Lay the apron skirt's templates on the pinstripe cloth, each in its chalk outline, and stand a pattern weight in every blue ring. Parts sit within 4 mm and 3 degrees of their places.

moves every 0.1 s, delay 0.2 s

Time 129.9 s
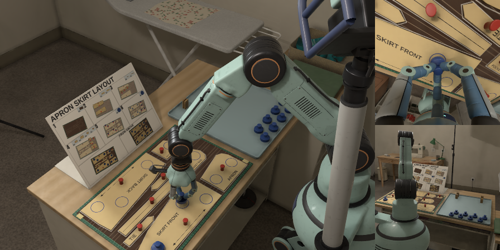C541 R493767461500600500561500579011t500488646i512507646m488507646e546635462

R500509499
R500507499
R500504500
R500502500
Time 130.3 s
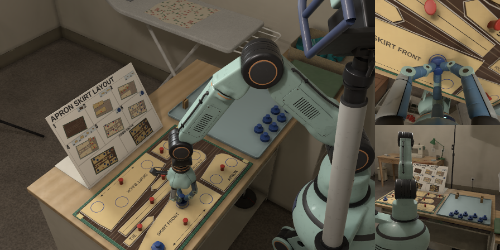C541 R493770461500600500561500579011t500488646i512507646m488507646e545637463

R500501500
hold
hold
R501501500t500507497i489495495m511495494
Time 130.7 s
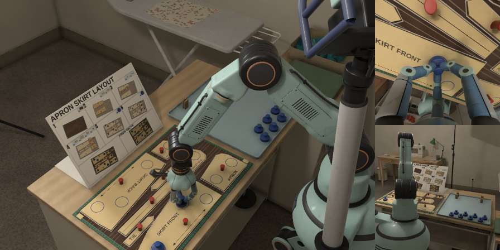C541 R493771461500600500561500579011t500488646i512507646m488507646e544638463

Rt500501500i499500500m501500500
Rt500498500i502501500m498501500
R500500500t500496500i503502500m497502500
R500499500t500489500i509505500m491505500
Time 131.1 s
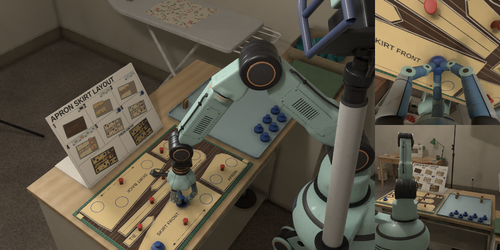C541 R493771461500600500561500579013t500487646i513507647m487507647e544637463

R500496500t500480500i517510500m483510500
R500492500t500484500i513508500m486508500
R501487501i508505500m491505500
R503480502500501500500
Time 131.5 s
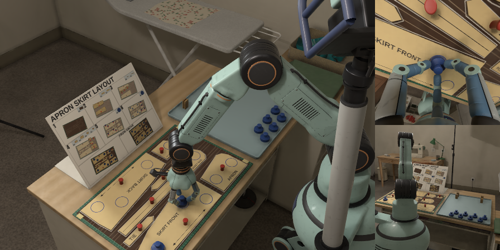C541 R493770461500600500561500579039t500472646i524514647m477513647e545637462

R506474506500502500500
R517476517500506500500
R530482528500510500500
R539486537500514499500
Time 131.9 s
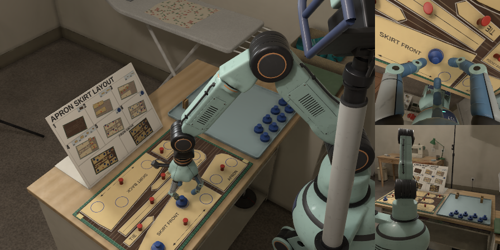C541 R495761463499600500563500578051t500467646i529516647m471516647e550632463

R543490541500518499500
R544493542500521499500
R544495542500523499500
R544497543500526499500
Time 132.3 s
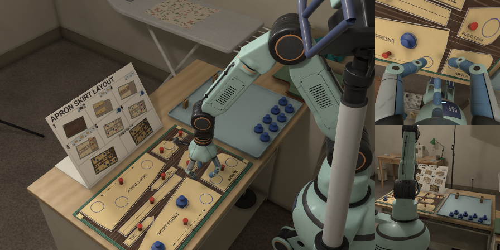C541 R510756478499600500577501564051t500467646i529516647m471516647e562623469

R545498544500527499500
R545499543501527499500
R545500543501528499500
R545501544501528499500
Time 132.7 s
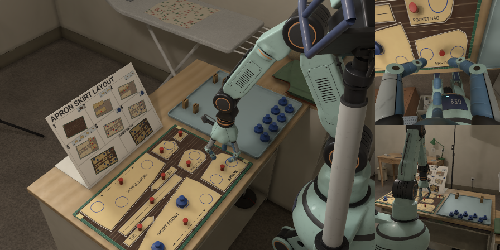C541 R529754496499600499595501531051t500467646i529517647m471516647e573618476

R544502544501526499500
R544503543501524499500
R544504543501523499500
R540506540501519499500
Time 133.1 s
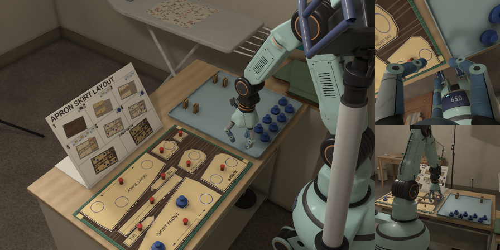C541 R549754516499600499600501491051t500467646i529517647m471516647e581617482

R537508537500515499500
R531509531501511499500
R527511527501508499500
R521512520501505499500
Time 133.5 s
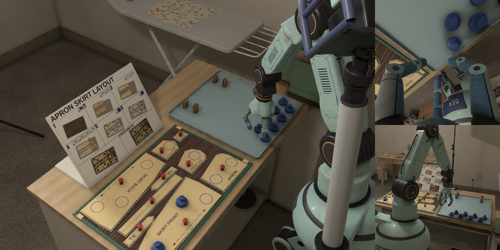C541 R569757535499600499592500460051t500467646i529517647m471516647e586619491

R515512514
R507510508501501500500
R502508503
R501504501
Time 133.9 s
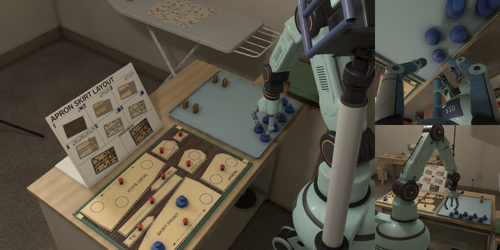C541 R577762543500600500589500454051t500467646i529517647m471516647e588623499

hold
hold
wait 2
R500505500t500504500i496498500m505498500
R501511500
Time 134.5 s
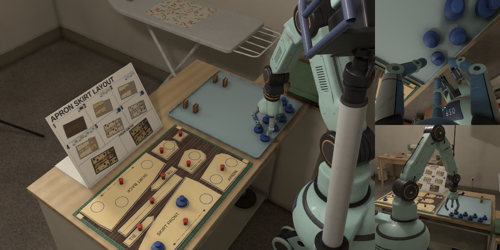C541 R577763543500600500589500454051t500467646i529517647m471516647e588624501

R501514500i496498500
R500515500t500504500i496497500m504497500
R500512500t500504500i496497500m504497500
R500509500i496497500m504497500
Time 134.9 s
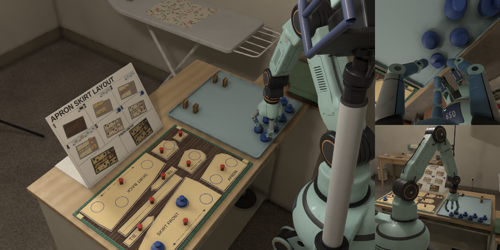C541 R578767543500600500589500454043t500471646i525515647m475515647e587627504

R500506500t500504500i496498500m505497500
R500504499t500504501i496498500m505498500
Ri496498500m505498500
R500500500t500504500i496498500m505497500
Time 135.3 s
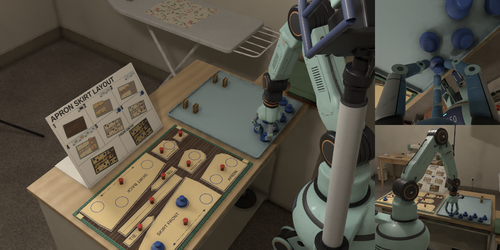C541 R578772543500600500589500454033t500475646i521512647m479512647e586629507

Rt500506500i496498500m505497500
Rt500506500i496498500m505497500
Rt500505500i496497500m505497500
Rt500506500i495497500m501499500
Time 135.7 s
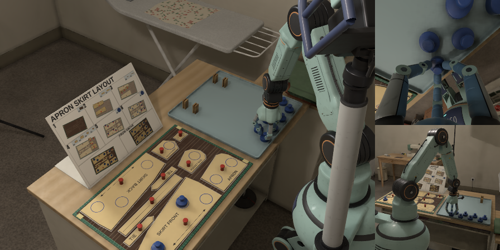C541 R578772543500600500589500454022t500480647i517510647m485509647e585630507

Rt500506500i495497500m500500499
Rt500501499i498499499m504498498
R500498500t500506496i491495495m512493494
R500495500t500511493i485491490m518489490
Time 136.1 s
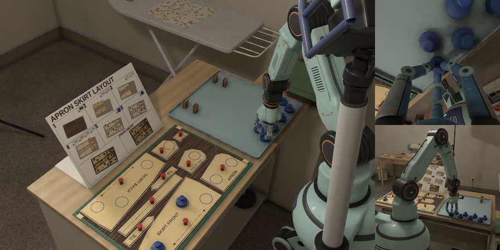C541 R578772543500600500589500454015t500485648i513508647m486508648e585630507

R500491500i485492491
R499485498500499500500
R498478496500497500500
R491477489500492500500t500513494i483491490m517490490
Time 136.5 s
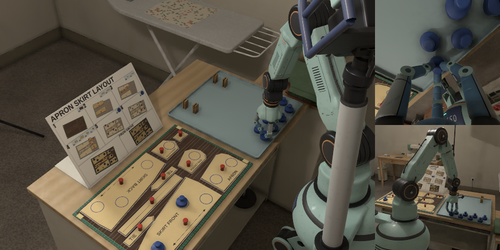C541 R578770543500600500589500454012t500486646i512507646m489507647e586628506

R482480478500486500500t500515492i482490488m519489488
R474485469500479500500i480489487m520488487
R470489465500473500500t500515492
R470492464499468500500
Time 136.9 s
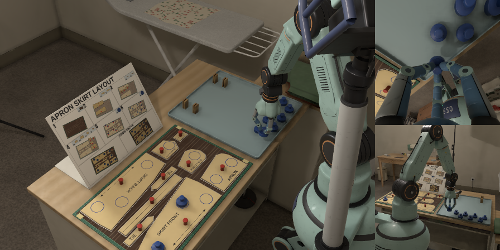C541 R573761538500600501594501465012t500486646i512507646m489507647e587622496

R472494466499467500500
R474496469499467500500
R475497470499467500500
R475498471499467500500
